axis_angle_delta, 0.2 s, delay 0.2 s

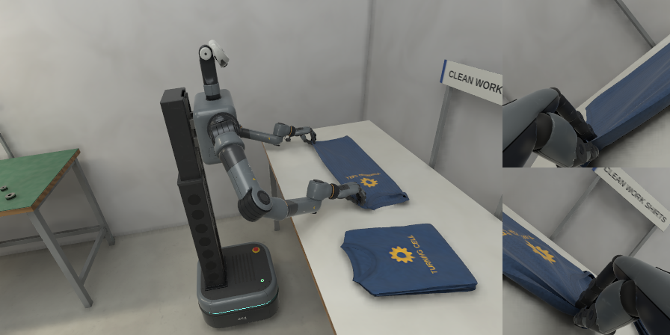R 594 -264 829, 54 1 -84, 84 0 54, 1, tips 16 35 125, 24 52 125, 6 53 126, -13 48 122. L 587 336 830, 54 0 -84, -84 1 -54, 0, tips 16 -35 124, 24 -50 125, 6 -52 125, -13 -48 121. Base. Camera 75 -1249 1655, 7 86 -51, 98 -14 -11

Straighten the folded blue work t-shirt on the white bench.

right position: 0.0 0.0 0.2; gripper: 0.0; thumb: 0.1 0.4 -0.3; index: 0.1 0.5 0.0; middle: 0.0 0.8 -0.1; ring: -0.1 1.4 0.1
left position: 0.0 0.0 0.1; thumb: 0.1 -0.3 -0.2; index: 0.1 -0.6 0.1; middle: 0.0 -1.0 0.0; ring: -0.1 -1.4 0.2
base: 0.0 0.0 0.0
